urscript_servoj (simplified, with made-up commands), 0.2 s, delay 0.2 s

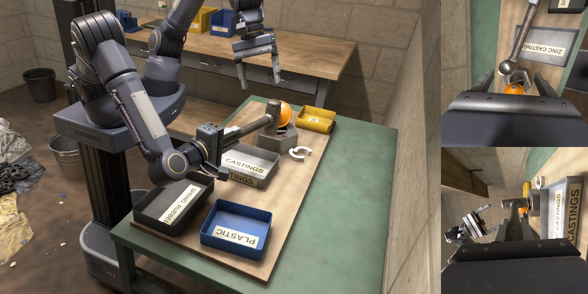R joints 24 45 -9 82 68 90 -47, 546 -236 1053, 27 96 -7, 0 -8 -100, 25. L joints -29 38 11 74 -31 59 -42, 546 -63 1137, 36 -18 -92, -93 -5 -35, 88. Torso joints 550. Base. Camera 812 -927 1501, -34 77 -55, 90 43 4
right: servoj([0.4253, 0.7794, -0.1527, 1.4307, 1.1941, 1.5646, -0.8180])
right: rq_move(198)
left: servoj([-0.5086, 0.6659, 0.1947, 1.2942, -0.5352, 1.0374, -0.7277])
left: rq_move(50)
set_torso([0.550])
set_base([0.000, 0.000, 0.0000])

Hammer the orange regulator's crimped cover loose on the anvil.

right: servoj([0.4454, 0.8005, -0.1325, 1.4272, 1.2247, 1.5997, -0.8344])
right: rq_move(255)
left: servoj([-0.4131, 0.5186, 0.1205, 1.5409, -0.4134, 0.7778, -0.3714])
left: rq_move(28)
set_base([0.000, 0.000, -0.0002])
